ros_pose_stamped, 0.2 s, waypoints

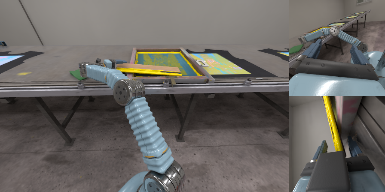R 600 -477 55, -16 -96 -21, 9 20 -98, 68. L 328 102 175, -12 -99 -7, -92 14 -38, 94. Camera 31 -63 363, 53 -58 -62, -73 -68 0
right_pose: {position: {x: 0.6004, y: -0.4772, z: 0.0553}, orientation: {x: -0.085, y: -0.774, z: 0.626, w: 0.032}}
right_gripper: {position: 0.0677}
left_pose: {position: {x: 0.3280, y: 0.1015, z: 0.1747}, orientation: {x: 0.370, y: -0.631, z: 0.542, w: 0.415}}
left_gripper: {position: 0.0940}

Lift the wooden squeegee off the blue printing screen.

right_pose: {position: {x: 0.5999, y: -0.4771, z: 0.0556}, orientation: {x: -0.085, y: -0.774, z: 0.626, w: 0.032}}
right_gripper: {position: 0.0310}
left_pose: {position: {x: 0.3279, y: 0.1014, z: 0.1747}, orientation: {x: 0.369, y: -0.631, z: 0.542, w: 0.414}}
